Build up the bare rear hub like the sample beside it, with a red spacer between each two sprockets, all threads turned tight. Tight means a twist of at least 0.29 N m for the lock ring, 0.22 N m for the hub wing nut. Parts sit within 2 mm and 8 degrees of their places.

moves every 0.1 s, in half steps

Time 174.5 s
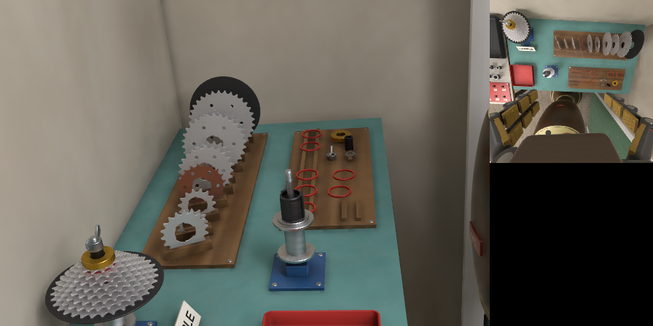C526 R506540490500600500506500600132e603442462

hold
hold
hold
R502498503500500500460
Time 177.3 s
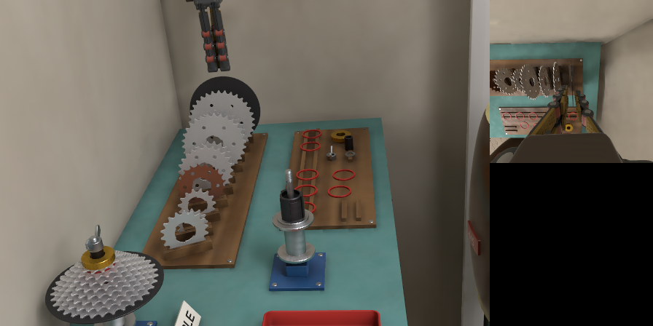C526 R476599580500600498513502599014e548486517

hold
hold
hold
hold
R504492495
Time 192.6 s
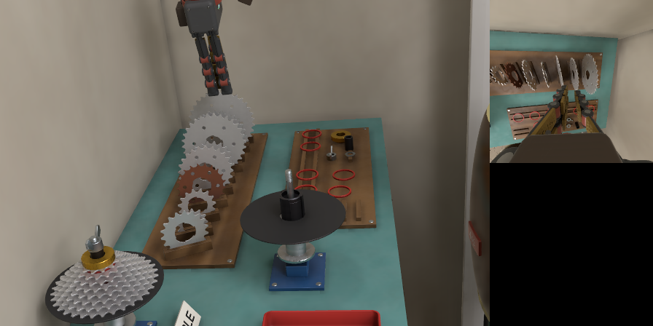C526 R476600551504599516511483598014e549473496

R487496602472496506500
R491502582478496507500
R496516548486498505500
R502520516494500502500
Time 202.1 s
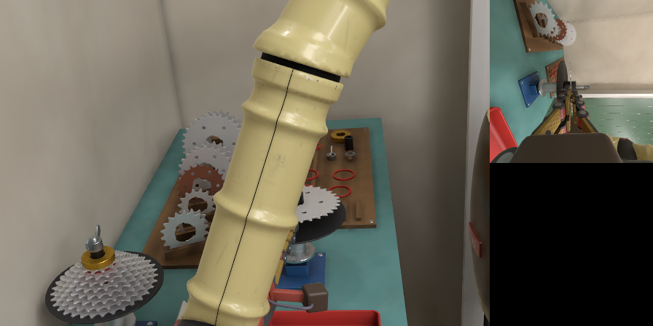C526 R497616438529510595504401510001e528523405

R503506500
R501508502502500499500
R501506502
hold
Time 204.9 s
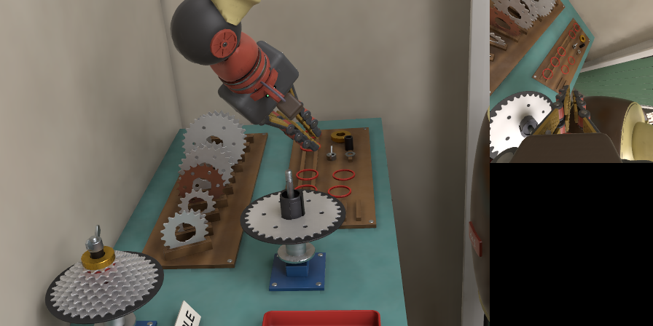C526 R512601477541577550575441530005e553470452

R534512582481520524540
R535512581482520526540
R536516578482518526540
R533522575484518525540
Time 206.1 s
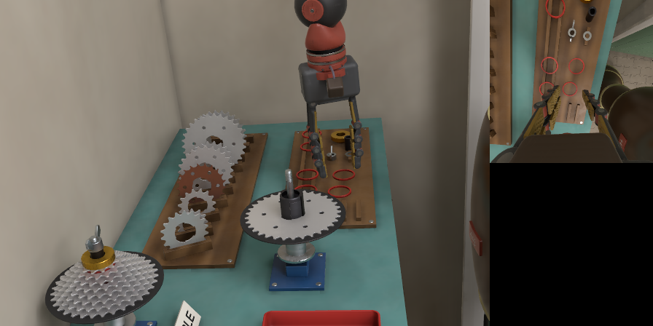C526 R526632511503600501600497503049e567470486

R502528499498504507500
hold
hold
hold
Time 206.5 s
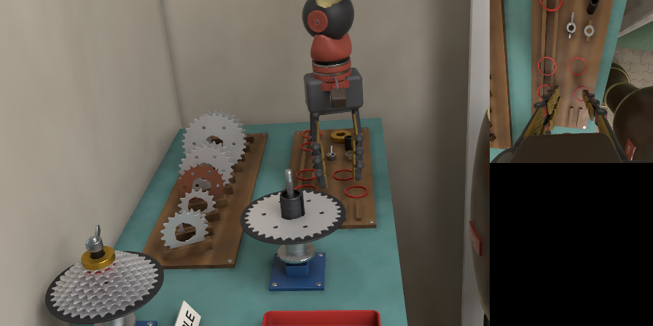C526 R526635511500600500600500502049e566473488

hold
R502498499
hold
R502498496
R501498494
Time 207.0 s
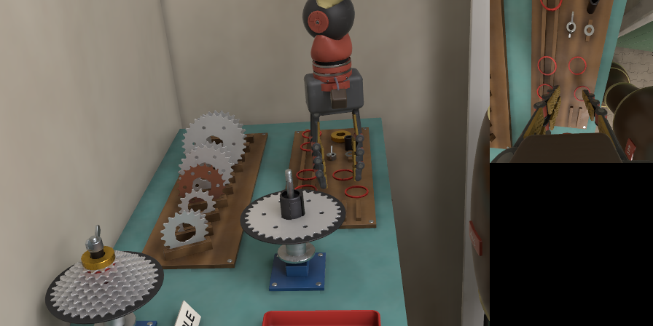C526 R526636511500600500600500502049e565473488

hold
hold
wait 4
R509496498500504500500
R516496495500510500500
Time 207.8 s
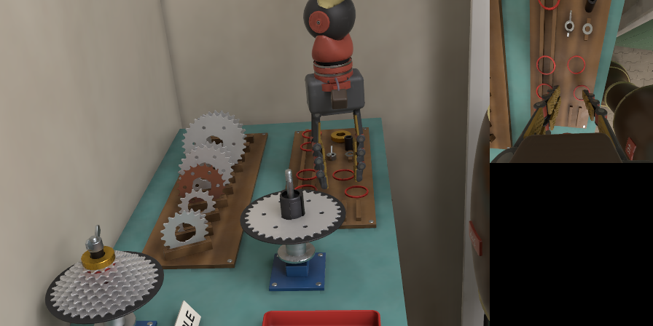C526 R527636511500600500600500499049e566472487

R525496494500516500500
R531498492500520500500
R527500492500518500500
R518500494500512500500
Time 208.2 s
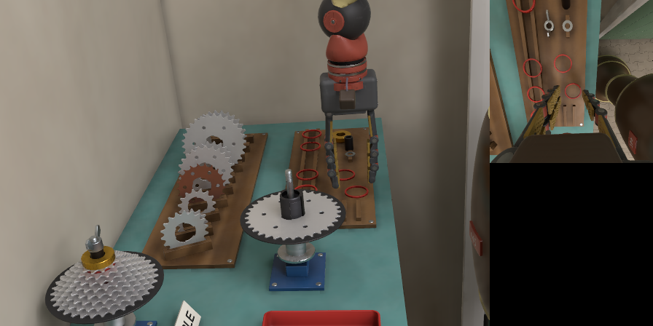C526 R532636509500600500599500487049e568471487

R509498496502506499500
hold
hold
hold
R503498500
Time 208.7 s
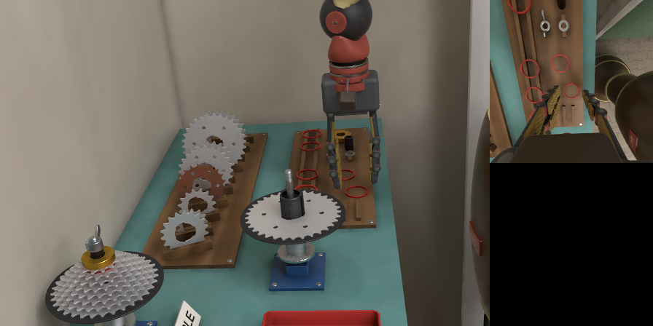C526 R532636509500600500599500485049e568471487

hold
hold
R503496500
hold
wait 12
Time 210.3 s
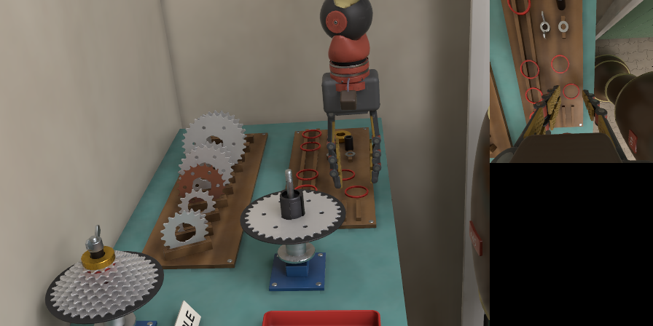C526 R533636509500600500599500485049e569471487

R500508497498502501500
R500518497
R500520497
R502512499
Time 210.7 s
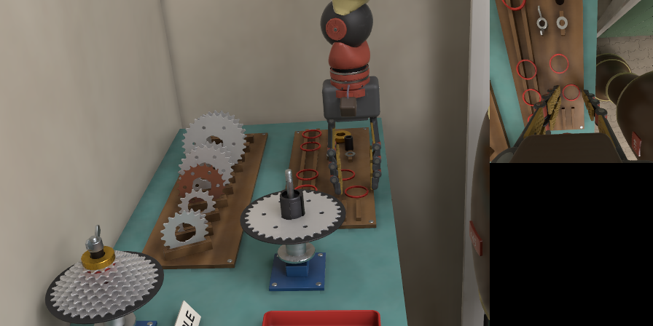C526 R533639509500600499599500484049e566474488

R502508499501500502500
R502504499
R508502497500500500500
R513498498
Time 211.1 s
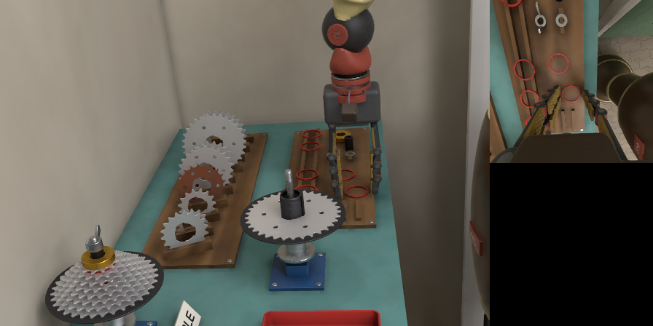C526 R533641509500600500599500484049e566475489

R518498497500500497500
R518498497500500500500
R514500495500500507500
R508502497501500512500
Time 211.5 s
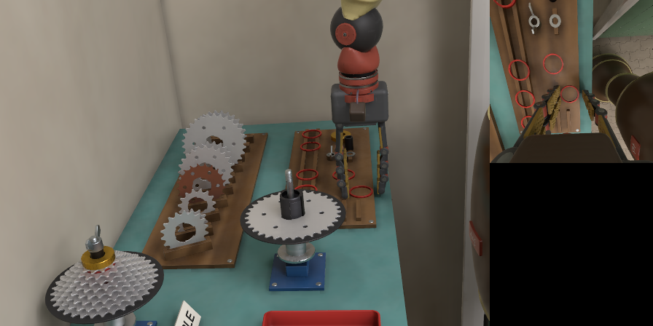C526 R536641508498600500599502484049e568474489

R506502498502500513500e511502502
R504502499502500513500
hold
hold
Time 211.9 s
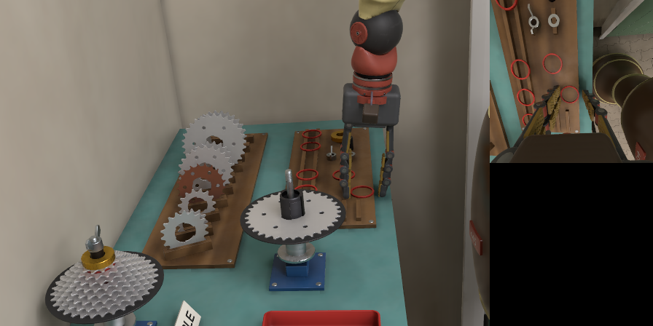C526 R536642508489599502598511485049e572475487

hold
R500500500500500500488
hold
hold
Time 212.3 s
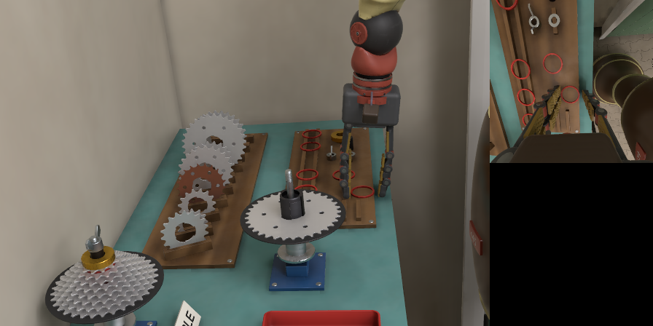C526 R536642508489599502598511485049e572475487

hold
hold
hold
hold
hold
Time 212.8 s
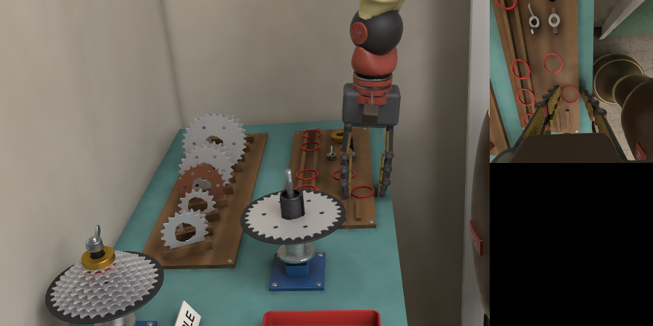C526 R536642508489599502598511485045e573475487

hold
R504500499
hold
R504500499500500500494
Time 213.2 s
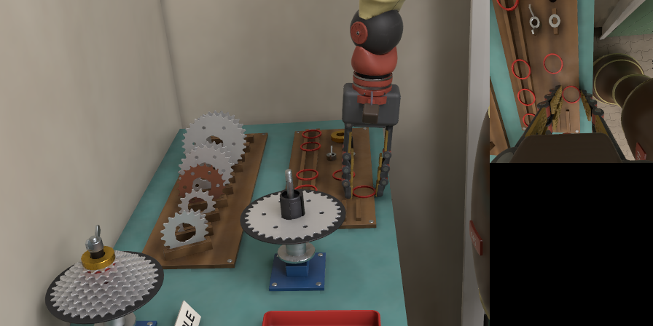C526 R536642508489599502598511485040e573475487

hold
R503496498
R502488499
R500476500499498498500
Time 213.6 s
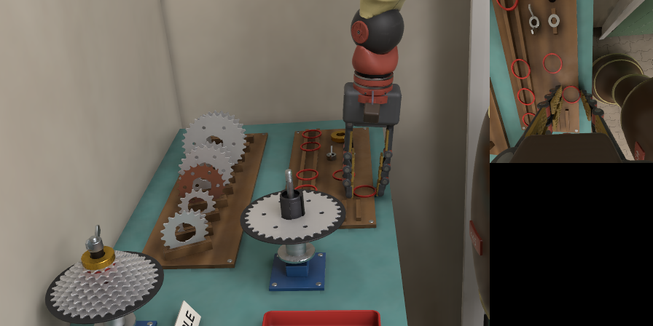C526 R536641508489599502598511485040e573474487

R499466496497492500500
R491462482496482498500
R482460469496472498500
R474462462496466495500
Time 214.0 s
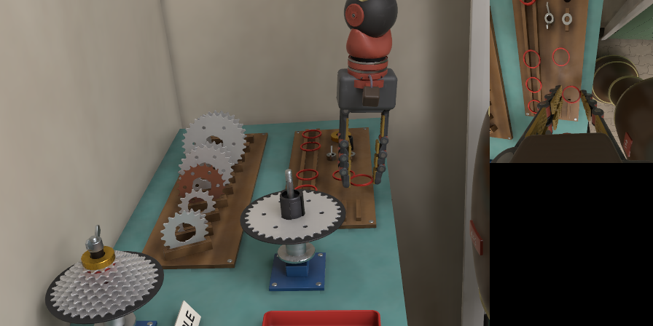C526 R534633505490600499600509497040e575469483

R472460459495466496500
R471458457493464498500
R472458456493464498500
R473460458494464495500
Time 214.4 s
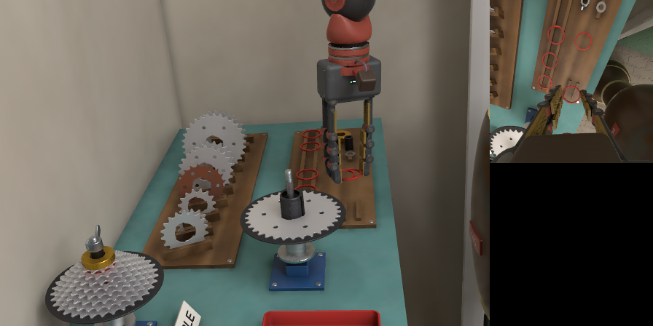C526 R528626497494600494598507521040e577464477

R473460458494464495500
R471458457493464498500
R471458457493464498500
R471460457492464496500
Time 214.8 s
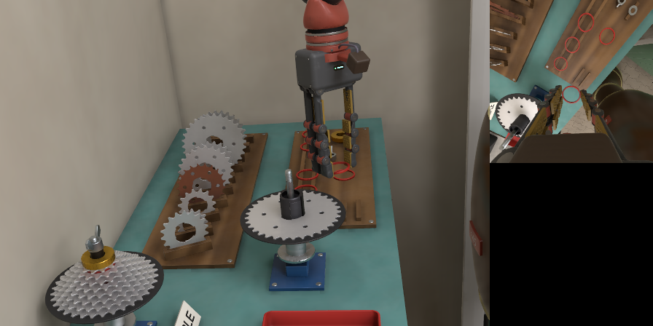C526 R521616486500599490587505549040e577462473

R471460457494464495500
R471460457495464496500
R473460458493464498500
R472458459492464496500
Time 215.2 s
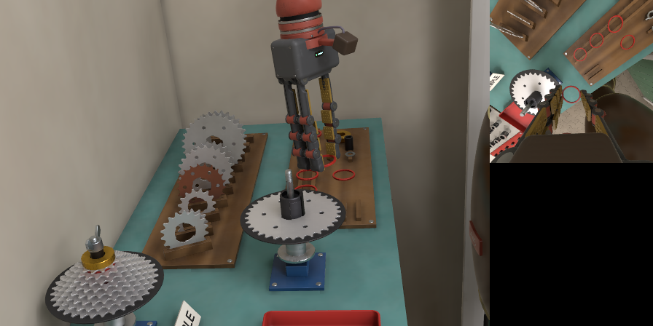C526 R515608476507599487571504571040e576460469

R471458457492464496500
R471460457495464496500
R473460458495464496500
R472460456493464498500
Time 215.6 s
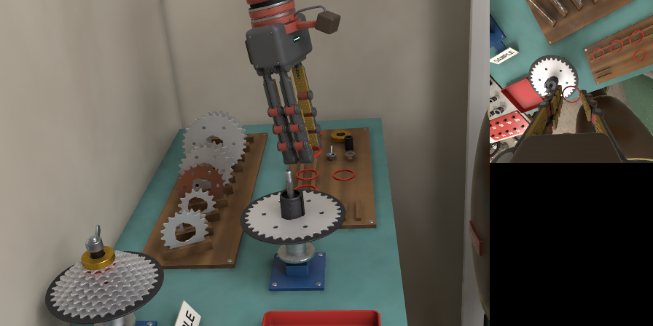C526 R508600467514598486549505587040e573459465

R471466457492464496500
R471488457494466495500
R473510460495468496500
R484534475496476498500
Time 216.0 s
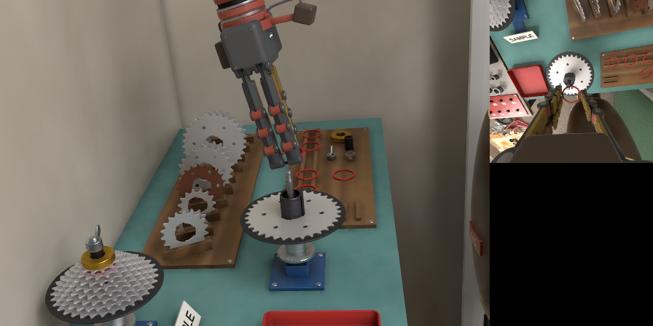C526 R501597457521597487524507597040e566461462

R496546491497486500500
R503546500497494502500
R502536503
R502518503
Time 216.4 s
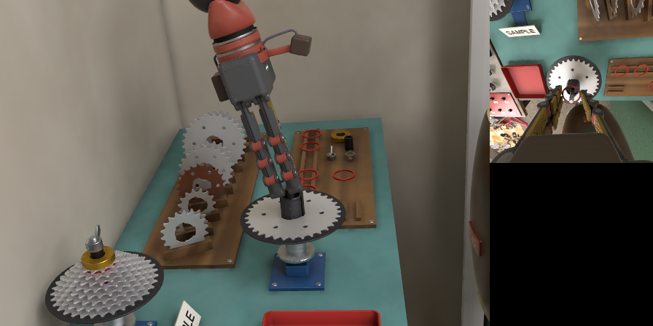C526 R500607456522597487518509598040e559466462

R503504500500500500500
R503498500
hold
hold
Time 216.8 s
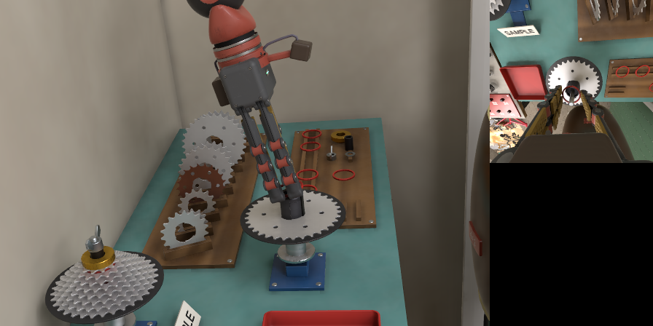C526 R500608456522597487518509598040e559466461

hold
R502498503
R504498505
hold
hold
